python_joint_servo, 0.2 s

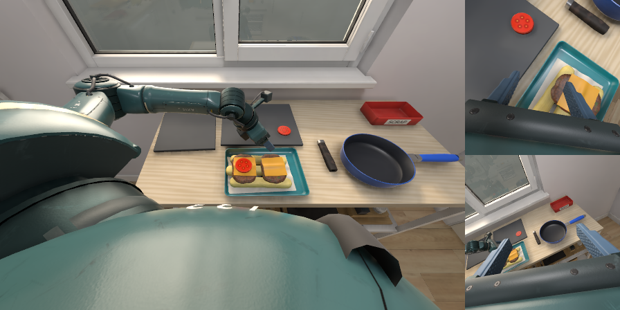R joints 46 93 27 129 -69 87 36, 301 -305 1386, 85 27 -46, 27 -96 -5, 110. L joints 64 55 -79 116 -123 56 29, 487 152 950, 45 -34 -82, -58 -81 1, 75. Torso joints 448. Base. Head 31 52. Camera 93 39 1369, 52 32 -79, 52 -85 0
right.servo_j([0.804, 1.616, 0.463, 2.249, -1.210, 1.516, 0.626])
right.gripper.move(0.110)
left.servo_j([1.118, 0.960, -1.373, 2.023, -2.148, 0.973, 0.513])
left.gripper.move(0.075)
torso.move(0.448)
base.move(0.000, 0.000, 0.000)
head.move(0.549, 0.909)

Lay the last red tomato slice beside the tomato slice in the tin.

left.servo_j([1.136, 0.812, -1.368, 1.842, -2.234, 1.013, 0.647])
